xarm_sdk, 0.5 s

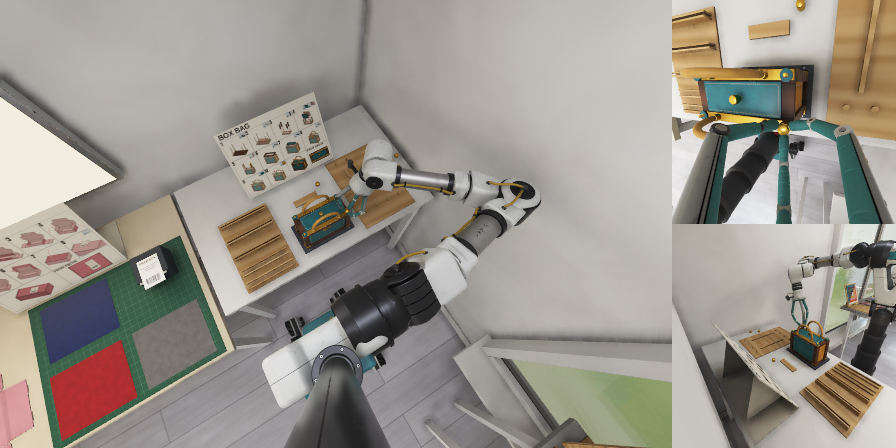R 381 -287 150, 0 31 -95, -50 -83 -27, 15, tips 0 -15 199, 11 8 198, -12 7 199. Base. Camera 29 -39 1124, 31 -18 -93, -50 -87 0
arm.set_servo_cartesian([381.0, -287.5, 150.4, -164.1, 8.8, -28.5])
arm.set_gripper_position(73)
arm.move_thumb(0.0, -14.6, 198.8)
arm.move_index(11.1, 8.0, 198.4)
arm.move_middle(-11.6, 6.6, 198.9)
base.move(0.0, 0.0, 0.0)

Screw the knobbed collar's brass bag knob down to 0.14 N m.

arm.set_servo_cartesian([381.2, -287.1, 149.6, -161.9, 3.5, -11.2])
arm.set_gripper_position(104)
arm.move_thumb(0.0, -17.6, 199.1)
arm.move_index(13.7, 9.6, 198.6)
arm.move_middle(-14.3, 8.2, 199.3)
